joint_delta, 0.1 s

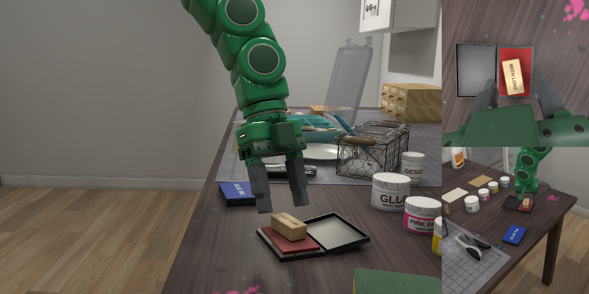R joints 14 16 -21 20 6 14 73, 761 -26 813, 20 -34 -92, -85 -53 1, 56. Camera 718 -626 1036, -8 97 -22, 100 9 0

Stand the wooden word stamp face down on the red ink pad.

R471482515512514504473500
